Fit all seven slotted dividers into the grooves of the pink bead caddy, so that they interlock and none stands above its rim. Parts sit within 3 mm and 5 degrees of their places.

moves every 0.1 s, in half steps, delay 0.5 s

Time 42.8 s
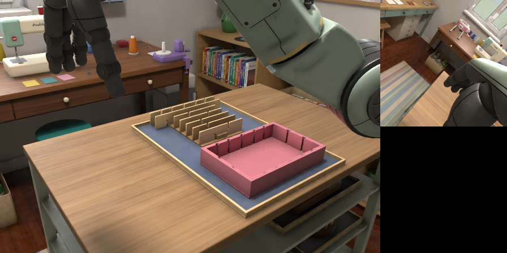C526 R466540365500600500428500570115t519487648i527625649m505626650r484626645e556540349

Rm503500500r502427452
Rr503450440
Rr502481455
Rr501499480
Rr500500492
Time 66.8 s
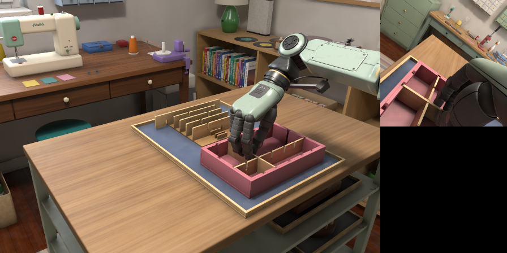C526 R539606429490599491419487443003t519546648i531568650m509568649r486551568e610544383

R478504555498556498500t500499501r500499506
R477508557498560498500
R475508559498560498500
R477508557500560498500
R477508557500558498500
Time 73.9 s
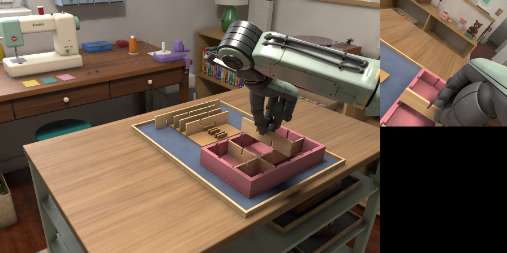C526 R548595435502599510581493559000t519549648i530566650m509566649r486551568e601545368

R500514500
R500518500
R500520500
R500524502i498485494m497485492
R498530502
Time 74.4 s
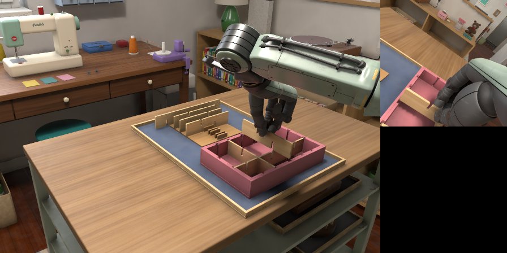C526 R548596435504599510581491558000t519549648i530566650m509566649r486551568e600545368

R498532502
R500532500
R502530500m501486493
R500526500
R500520500
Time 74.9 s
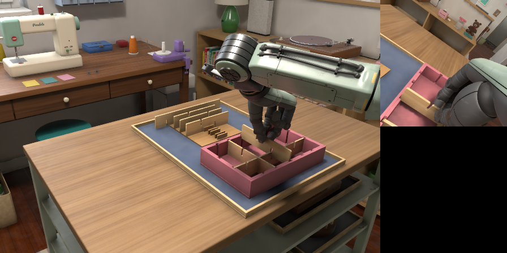C526 R548601435503599510581491558000t519549648i532566650m506566649r486551568e599545368

R500516502
hold
Rt503529487
hold
hold
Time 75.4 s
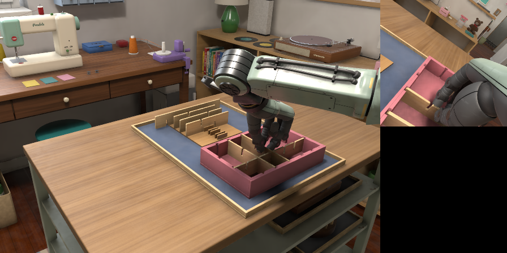C526 R548607435503599510581491558000t519549648i532566650m506566650r486551568e599545368

R500510500t501515494i498492497m501492496
R500508500t501500500i500499500m500499500
Rt500499500i500501500m500501500
R500506502
R500500500t500500499i500501500m500501500
R500492500i500501500m499501500
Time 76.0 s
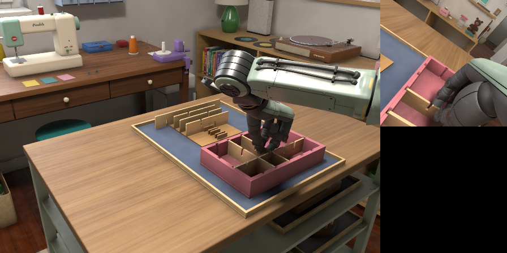C526 R548607435503599510581491558000t519549648i532566650m507566650r486551568e599545368

R500480500t500497500i500504500m499504500
R498468502500498500500t500497500
R492454510500490500500t500497500i500502500m500502500r500499502
R485448521500478498500t500498500i499500500m502500500r500498506
R474466535500462498500m502499500r500499506
R464492550500448498500r500499507
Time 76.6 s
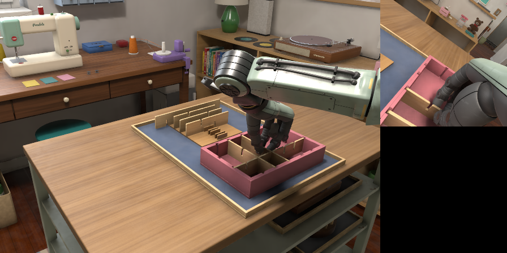C526 R548606435503599510581491558003t519546648i532568650m506568650r486551568e599545368

R460506556500442498500r500499506
R458510556500442498500i499500500m501500500r500499505
R458510556500440498500t500499500
R458508556500440500500
R458508556500440500500
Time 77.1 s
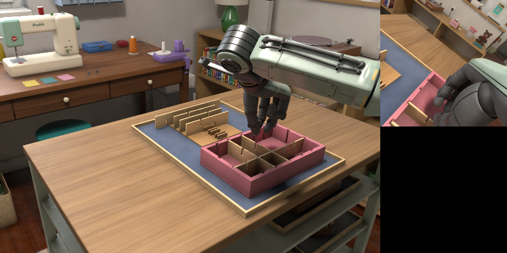C526 R543595441502599510566491575009t519543648i531571650m507571650r486550574e601545369

R458508556502440500500
R456508556502440500500
R458510556500442500500
R460510552500444500500
R464508548500450500500
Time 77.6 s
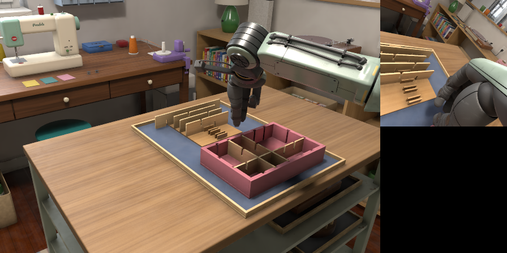C526 R531597457500600508515492598010t519542648i530571650m508571650r486549579e602545372

R472506539500460502500
R477504531500468502500
R485504521500478502500
R491502512500486502500
R496504504
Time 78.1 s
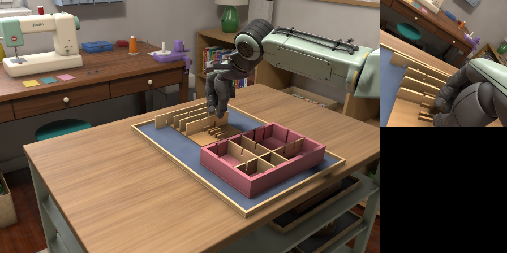C526 R520599471498600507461493592010t519542648i530571650m508571650r486549579e599541383

hold
hold
hold
R502514500
R504524500
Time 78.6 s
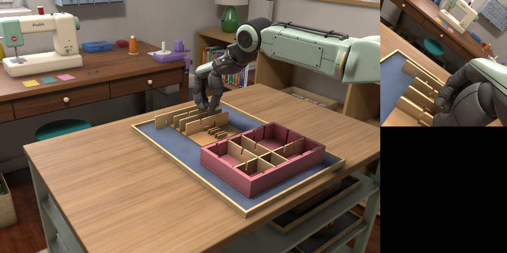C526 R516599478496600506441493581010t519542648i530571650m508571650r486549579e597538389

R504530500
R500532500
R500528500
R500522500
hold
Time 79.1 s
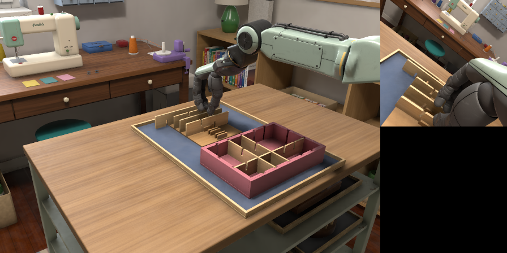C526 R516602478495600506441493581010t519542648i530571650m508571650r486549579e597539389

R500506500
hold
R500506500498500498500
hold
hold
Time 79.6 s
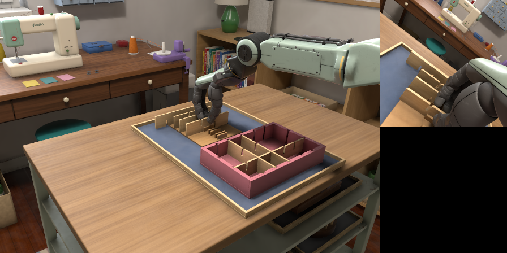C526 R516607478495600506441492581010t519542648i530571650m508570650r486549579e596538389

Rt500501500i500498499m500499500
Rt500504500i500494499m500496500
Ri500495500m500496500
Rt500504500m500496500
Rt500499500i500496500m500496500
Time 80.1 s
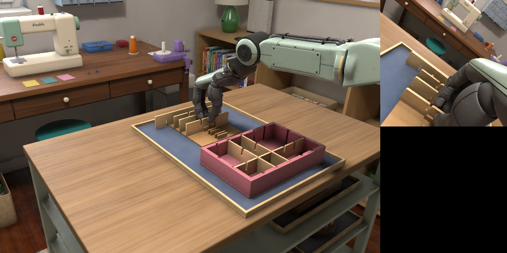C526 R516607478496600506441493581010t519542648i530571650m508570650r486549579e596538390

Rt501505498i500498499m500499499
Rt502517494i498493497m499494497r500500497
Rt503528488i497489495m499490494
Rt504529487i497487494m499488493r500500496
Rt504528488i498486494m499487493r500500497
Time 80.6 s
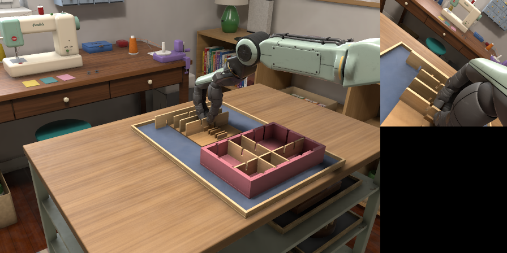C526 R516607478496600506441493581002t519544649i531565650m508565650r486549579e596538390

R500504500r500500497
R500502498r500500497
R500498498r500501497
R500486500
R500468500r500501497
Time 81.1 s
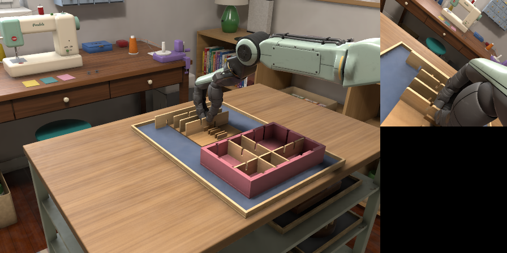C526 R516607478496600506441493581000t520547647i530564649m509564649r486549575e596538390

R502450498500502500500
R506438494500508500500r500501497
R521450481500524500500
R537474468500540500500
R546490458500550500500
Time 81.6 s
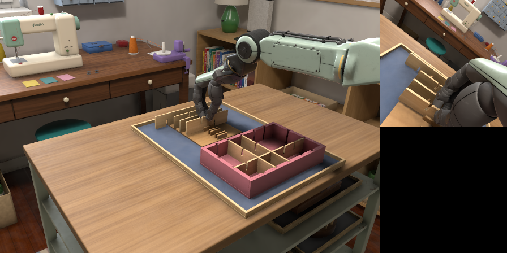C526 R516604478496600506441493581000t520547648i532564649m510565649r486550571e597538389

R550498454500556498500
R554502454500560498500
R554504456500560498500
R552504456498558498500
R552502454498558498500
